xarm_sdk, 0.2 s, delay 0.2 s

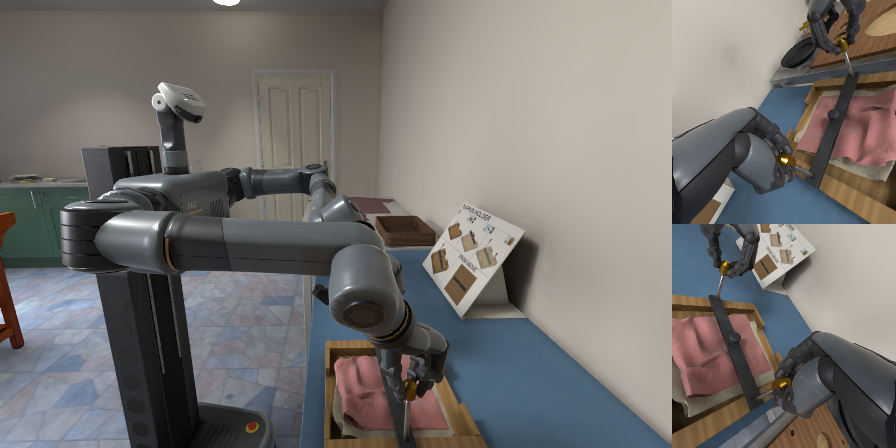R 676 -388 149, 2 0 -100, 69 73 1, 12, tips 17 31 123, 25 60 124, 6 60 124, -14 43 56. L 622 -131 148, 4 0 -100, -92 39 -3, 13, tips 15 -31 123, 25 -60 124, 6 -60 124, -13 -55 121. Base. Camera 646 -807 502, -18 95 -25, 98 18 0
right.set_servo_cartesian([676.2, -387.9, 148.6, 179.5, 0.9, 136.5])
right.set_gripper_position(108)
right.move_thumb(17.3, 31.0, 122.7)
right.move_index(24.7, 60.0, 124.3)
right.move_middle(5.6, 59.5, 124.2)
right.move_ring(-13.6, 43.0, 56.2)
left.set_servo_cartesian([621.6, -131.4, 148.1, -178.1, 1.1, -112.7])
left.set_gripper_position(112)
left.move_thumb(15.2, -31.0, 122.9)
left.move_index(24.7, -59.9, 123.9)
left.move_middle(5.6, -60.4, 124.4)
left.move_ring(-13.3, -55.1, 121.4)
base.move(0.0, 0.0, 0.0)

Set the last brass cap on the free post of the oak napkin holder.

right.set_servo_cartesian([676.3, -388.8, 142.6, 179.5, 0.9, 136.5])
right.set_gripper_position(5)
right.move_thumb(19.9, 50.4, 116.0)
right.move_index(23.7, 48.1, 119.7)
right.move_middle(5.6, 51.0, 120.5)
right.move_ring(-13.5, 43.1, 56.2)
left.set_servo_cartesian([621.4, -132.7, 142.1, -177.5, 1.1, -112.7])
left.set_gripper_position(3)
left.move_thumb(19.2, -50.0, 116.9)
left.move_index(23.7, -49.6, 120.2)
left.move_middle(5.6, -51.5, 120.5)
left.move_ring(-13.5, -55.0, 121.4)
